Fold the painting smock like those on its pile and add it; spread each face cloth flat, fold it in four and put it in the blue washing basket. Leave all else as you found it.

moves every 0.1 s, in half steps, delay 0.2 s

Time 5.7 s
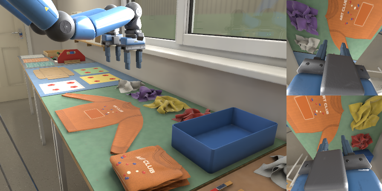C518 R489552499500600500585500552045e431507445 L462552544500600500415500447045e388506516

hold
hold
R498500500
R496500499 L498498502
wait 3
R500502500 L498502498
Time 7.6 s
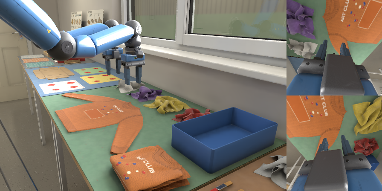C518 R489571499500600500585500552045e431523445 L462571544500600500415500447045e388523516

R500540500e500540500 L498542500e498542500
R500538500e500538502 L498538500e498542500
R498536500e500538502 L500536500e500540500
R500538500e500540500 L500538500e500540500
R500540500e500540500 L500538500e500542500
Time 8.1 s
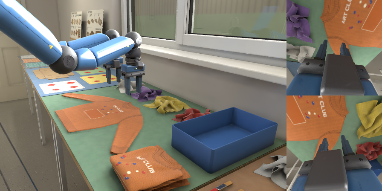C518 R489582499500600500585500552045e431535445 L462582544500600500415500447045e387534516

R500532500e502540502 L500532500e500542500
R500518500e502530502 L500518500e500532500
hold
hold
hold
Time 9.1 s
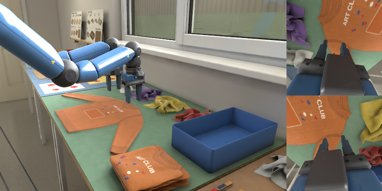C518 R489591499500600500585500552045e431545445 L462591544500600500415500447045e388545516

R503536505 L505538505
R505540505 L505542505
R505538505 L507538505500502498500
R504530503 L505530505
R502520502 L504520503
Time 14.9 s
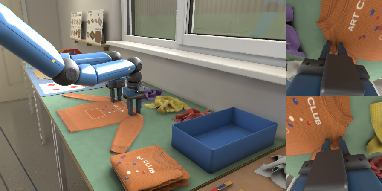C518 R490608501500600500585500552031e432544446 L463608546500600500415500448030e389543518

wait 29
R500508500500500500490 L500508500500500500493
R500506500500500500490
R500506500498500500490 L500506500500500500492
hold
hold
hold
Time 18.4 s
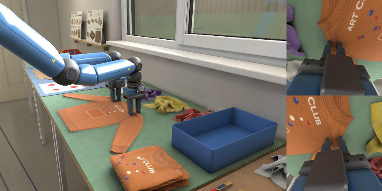C518 R490608501500600500585500553023e432544446 L463608546500600500415500448022e389543517

R502506498500500500494 L500506502500500500493
hold
R500506498500500500494
hold
hold
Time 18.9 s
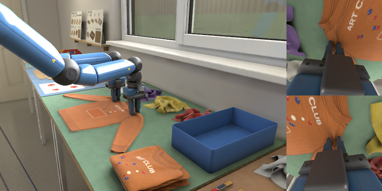C518 R490608501500600500585500553021e432544446 L463608546500600500415500448016e389543518

hold
R502506500500500502492 L500506500500500500492
R502506500500500502492
hold
hold
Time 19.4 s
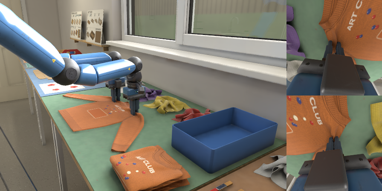C518 R490608501500600500585500553007e432544446 L463608546500600500415500448015e389543518

hold
R500504498
R500504498500500500493 L500508502502500500494
hold
R500506500 L500506500
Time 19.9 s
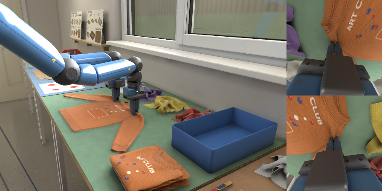C518 R490608501500600500585500553004e432544446 L463608546500600500415500448004e389543518

hold
hold
L500504502
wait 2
R500500498500500498500 L500500500
R500494498 L500492500500500498500
R502482500503500496500 L500482500503500496500
R502468500503500492500 L498470500505500495500
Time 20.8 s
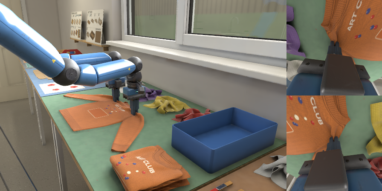C518 R490608500500600500585500553004e431545446 L463608546500600500415501448004e389543517

R498460498504500490500 L498458500506500491500
R498452498506500489500 L496452499506500489500
R500446498508500489500 L498446500506500489500
R502442498508500487500 L498442500508500489500
R502440498508502487500 L498438500508500489500
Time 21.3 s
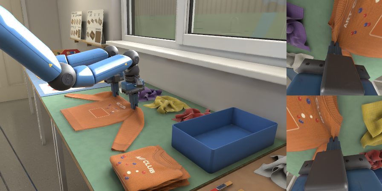C518 R490599500507600504585492553004e428549443 L463599546508600504415509448004e384548515

R500436500508502487500 L498436500508500487500
R500434500508500487500 L498434500508500485500
R500434498508500485500 L498436500508500487500
R502436498506500485500 L498436500508500487500
R502440500506500487500 L500438500508500487500
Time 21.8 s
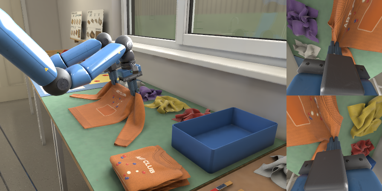C518 R490581500519597512583477551004e425552441 L463581545520597512417523449004e380552513

R500444500508500489500 L500444500508498489500
R502448500508500489500 L500448500508498489500
R502450500506500489500 L500450500508500489500
R502450500506500489500 L500452502508500489500
R502450502506500489500 L502450502506500489500
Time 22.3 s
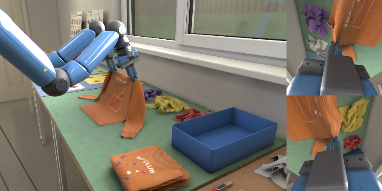C518 R491565500531593519579464549004e424552441 L463565545531593519421536451004e380552512

R504450503506500489500 L504448503506500489500
R506448503508500487500 L504448503508500489500
R506446503508500487500 L506448503508500489500
R506446503508500489500 L506446503508500489500
R506446503508500489500 L505446505508500489500
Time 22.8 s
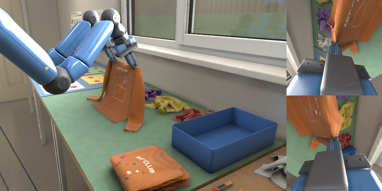C518 R491551501541588525575452546004e424551443 L463551546541588525425548453004e382551512

R508446503506502487500 L505446505508500489500
R508448503506502489500 L505448505508500489500
R505452505506500489500 L507450505508500489500
R508452503506500489500 L508452503508500489500
R508456503508500489500 L506456503506500489500
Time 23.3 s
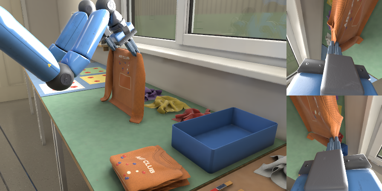C518 R493536502550581530569441542004e426548446 L465536547550581530431558457004e385548513

R506460503505500491500 L506460503505500491500
R506462503505500493500 L505462505505500493500
R506466503505500493500 L505466505505500493500
R504474503503500492500 L504474503505500493500
R502478502503500494500 L504478503503500494500
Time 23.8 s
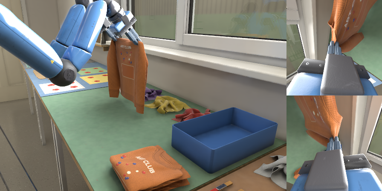C518 R495524503557574535563433539004e429545448 L467524548557575535436567461004e388545513

R502482500503500496500 L502484502
R502488500 L500490502502500498500
R502496500500500498500 L500496500
hold
hold
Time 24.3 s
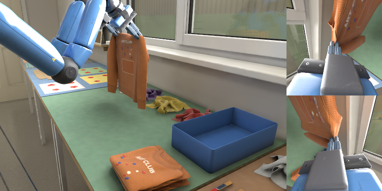C518 R496519503560571537561430537004e430544449 L468519549560571536439570463004e390543514

hold
hold
hold
R500498498 L500498500
hold
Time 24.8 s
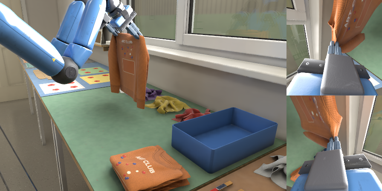C518 R496519504560571537560429537004e429544449 L468519549560571537439570463004e390543514

hold
hold
hold
hold
L500500500
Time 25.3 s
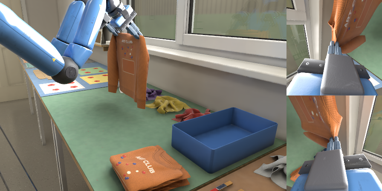C518 R496519503560571537560429537004e430544449 L468519549560571537439570463004e390543514

hold
hold
hold
hold
hold
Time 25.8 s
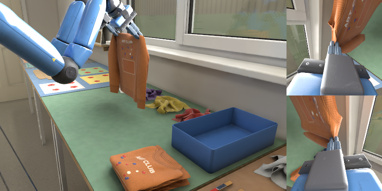C518 R496519503560571537560429537004e430544449 L468519549560571537439570463004e390543514

hold
hold
hold
hold
hold
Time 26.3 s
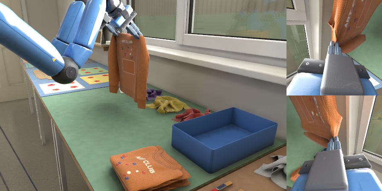C518 R496519503560571537560429537004e430544449 L468519549560571537439570463004e390543514

hold
hold
hold
hold
hold
hold
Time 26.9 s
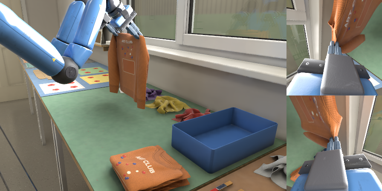C518 R496519503560571537560429537004e430544449 L468519549560571537439570463004e390543514

hold
R498502498 L498502500
R496506497 L496506497
R494510497 L494510497
R492514497 L492514497500498498500
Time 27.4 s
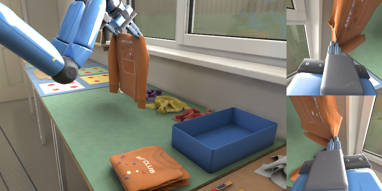C518 R496519503560571537560429537004e429544449 L468520549560571537439570463004e390544514

R491518495 L491518495
R489522494 L489522494
R489522494 L489522494
R489522492 L487524492
R487522490 L485522492
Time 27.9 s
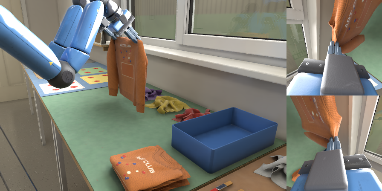C518 R494524502560571537560429537004e426547447 L466524548560571537440571462004e386547512

R483526489 L483524489
R480526487 L480526487
R476528484 L476528486
R474530484 L474530486
R472532484 L472532484
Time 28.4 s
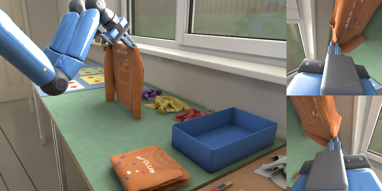C518 R490531500560571537560429537004e421553442 L462531545560571537440571462004e380553509

R472532484 L473534482
R472534484 L472534484
R473534482 L470534483
R471536481 L470536483
R471538481 L471538481
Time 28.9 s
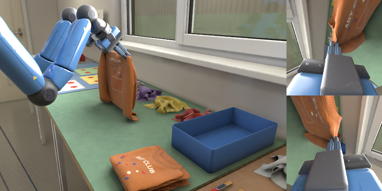C518 R482540495560571537560429537004e413560435 L455540540560571537440571462004e369560505

R471538481500500502500 L471538481
R469540481 L469540481500500502500
R467542481 L467542481
R467544479500500502500 L467544481500500502500
R467544479498500502500 L467544479498500502500
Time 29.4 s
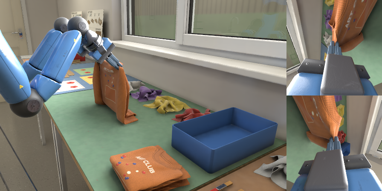C518 R474551490559571537561430538004e403566425 L446551535560571537440570462004e356566501

R467544479498500502500 L465544478497500504500
R467544479498500502500 L465544480
R465544478497500504500 L467544481500500502500
R465544478 L467544479499500504500
R467542479500500502500 L467542479497500504500
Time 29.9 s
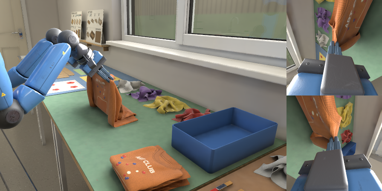C518 R465564484558573536562432539004e393570413 L437564530558573536438568461004e340570497

R467542479499500504500 L467542481
R469540481497500504500 L467540481498500502500
R469538481498500502500 L467538481499500504500
R469536481498502502500 L469536481499500504500
R471534481498500502500 L471534481
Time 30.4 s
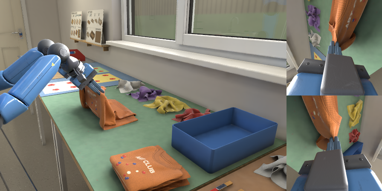C518 R455576479556575535564434540004e384570401 L428576524556575535437566460004e325570494

R471532481499500504500 L471532481498500502500
R471532481499500504500 L471532481497500504500
R469532481 L469532481
R469534479498500502500 L467534481497500504500
R467534479497500504500 L467534481497500504500
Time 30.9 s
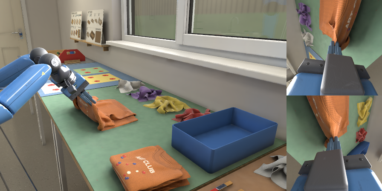C518 R447585474554577533566436540004e377569390 L419585518554577533435564459004e313569493

R467532479497500504500 L467534481
R467532479497500504500 L467532481499500504500
R469532481 L469530481497500504500
R471530481497500504500 L471530481497500504500
R473528482 L471528481
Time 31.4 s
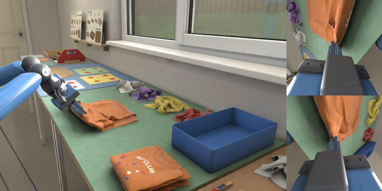C518 R438594468552579532567439542004e374567379 L410595513552579533433561458004e302567494

R474524484500500502500 L474524484498500502500
R476522486500500502500 L476522486497500504500
R480518487497500504500 L480520489
R483516489 L485516490
R489512492 L489510494
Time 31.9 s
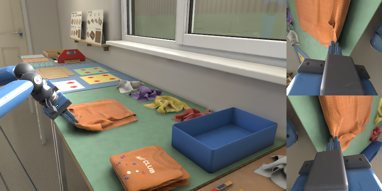C518 R430602463550581531569441542004e373564371 L402602508550581531431559457004e294564497

R495506495 L492506497500500502500
L496502497
R498500500
hold
hold
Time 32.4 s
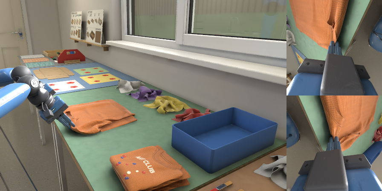C518 R428605461549582530569442543004e373563368 L400605507549582531431558457004e292563499

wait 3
R502500500500500500510 L500500500500500500510
R500500500500500500505 L500500500500500500505
R500498500500500500511 L500498500500500500512
R500496498
R500496498500500500515 L498496500500500500515
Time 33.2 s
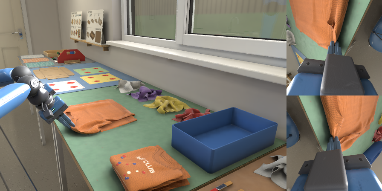C518 R428605462549582530569442543004e373563368 L400605506549582531431558457005e292563499

R498496500 L498496500
R498494500500500500522 L498494500500500500508
R500494500 L498494500
R498494500 L498494500
R494492497 L494492497
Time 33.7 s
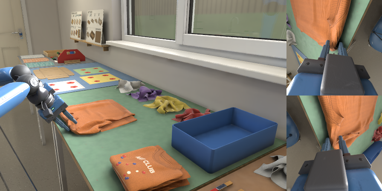C518 R427603461549582530569442543030e373563368 L399603506549582530431558457030e292563499

R489492492 L487492492
R482490487 L481490489
R478488486 L478488486
R481488489 L481488489
R487486490 L487486492
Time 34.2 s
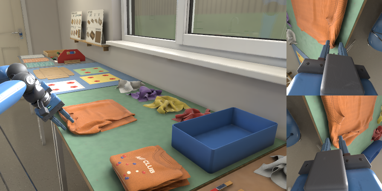C518 R424601459549582530569442543030e374562365 L396601505549582531431558457030e290562501

R496484489497500504500 L490484500498500502500
R506482487497500508500 L492482511495500505500
R515478482495500509500 L491478521495500509500
R518476475492500511500 L488476526492500513500
R521476471492500513500 L485476528492500513500
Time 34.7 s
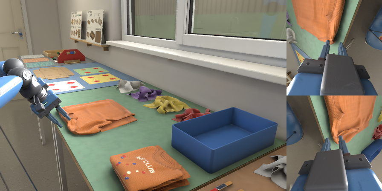C518 R423597456546584529571446544030e374561363 L393597505547584529429555456030e287560502

R520478473492500513500 L486478526492500513500
R516484478492500511500 L488484522494500511500
R510490485495500507500 L491490517497500508500
R505494493
L500498502
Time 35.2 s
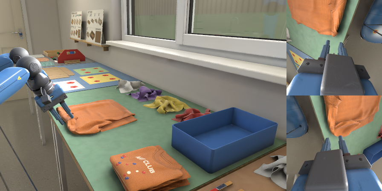C518 R428591449536590523577457548030e365563371 L389591512537590523423543452030e291563491

L500498500500500500500
hold
L500500500
R502500500
hold
R500500500 L502502500
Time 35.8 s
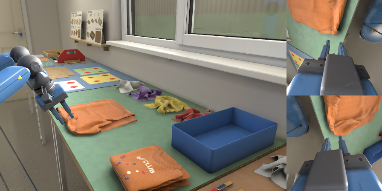C518 R428591448536591522577458548030e364563373 L389591512536591522423542452030e292563490

hold
hold
hold
R503500509500502502497 L508500499500500502497
R507502517497502504500 L518500499497500504494
R514504528495500507500 L531502499495500507500
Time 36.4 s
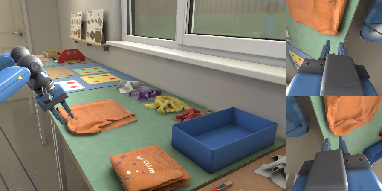C518 R428591448536591522577458548030e364563373 L389591512536591522423542452030e293563490

R518504539495500509493 L543504497495500509491
R521506550494500511500 L553506496495500509500
R522508554492500513497 L557506495492500511497
R522506554492500513500 L558506493492500513500
R520506554492500513497 L556508493492500513497
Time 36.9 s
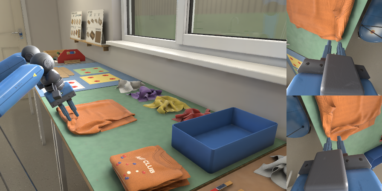C518 R432592457530594518580465549021e373568386 L399592512530593519421535451021e308568492

R515508547492500513500 L550508494492502513500
R512510540494500513500 L543508495492500513500
R509514534494500513500 L535512493492500513500
R508518528492500513500 L528516492492500513500
R506522525492500513500 L525522494492500513500
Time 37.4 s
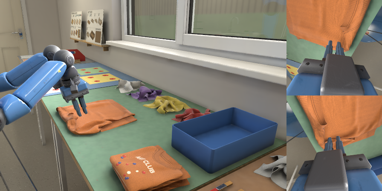C518 R437595471518598511584479551015e386570404 L413594510518598511417521449015e331570495

R506526525492500513500 L525528494492500513500
R504528523492500513500 L521528493492500513500
R503528519492500513500 L517526495492500513500
R502522512495500509500 L513522496493500509500
R501516508497500506500 L509518497495500505500
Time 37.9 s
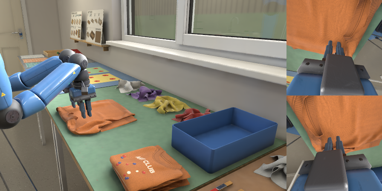C518 R439601478505600503585494552015e393569415 L421601508505600503415506448015e343569496

R494512501 L499512496
R487508494 L487506492
R480504487 L480504487
R476502484 L476502484
R476500486 L476500484
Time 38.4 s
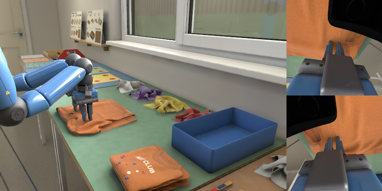C518 R438606480500600500585500552015e395569417 L421606507500600500415500448015e345569497

R476500486 L476500486
R476498484 L476500486
R474500484 L474500484
R474500484 L474500484
R473500482 L472500484
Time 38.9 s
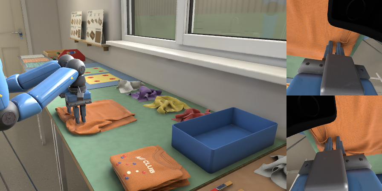C518 R432606476500600500585500552015e390570411 L415606503500600500415500448015e338570495

R470500483 L471498481
R470500483 L471500481
R471500481 L471500481
R471500481 L471500481
R473500482 L470500483
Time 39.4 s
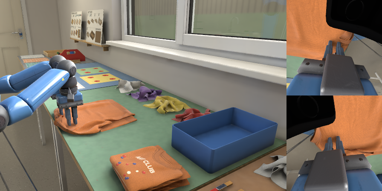C518 R424606471500600500585500552015e386570404 L407606498500600500415500448015e331570494

R472498484 L472500484
R472500484 L474500484
R474500484 L476500484
R476500486 L476500486
R480500487 L478498486
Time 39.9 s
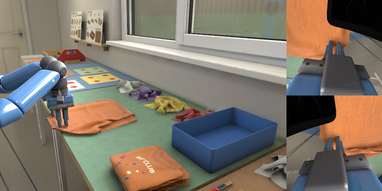C518 R416606466500600500585500552015e382570397 L399606493500600500415500448015e323570494

R482500487 L480500487
R481498489 L483500489
R485500492 L485500492
R489500492 L487498494
R493494491 L488494498502500498500
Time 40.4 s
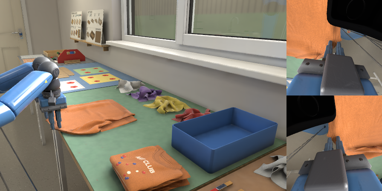C518 R410606462500600500585500552015e380570392 L393606489500600500415500448015e317570495

R498488486503500496500 L487488504503500496500
R503480480505500493500 L484482512503500494500
R506474475505500491500 L481474517505500491500
R508472473506500489500 L479472519508500489500
R508474477506500489500 L481474519508500489500
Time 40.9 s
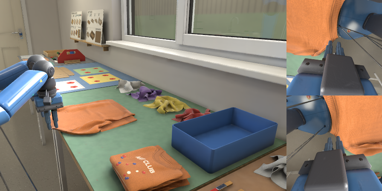C518 R409604459503600502585497552015e379569387 L390604490503600501415503448015e312569496

R507480481505500493500 L487480516505500493500
R506486487503500494500 L492486511503500494500
R505492495 L495492505
L498498502
hold
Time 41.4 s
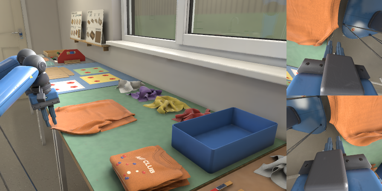C518 R411597453511599507585487552015e375567380 L385597494512599507416513448015e304567496

hold
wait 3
R503498505500500500503 L501498504500500500503
R508496513502500498506 L501498508498500500507
R514494525 L502496512494500497500
R521492534500500498509 L503496517493500495504
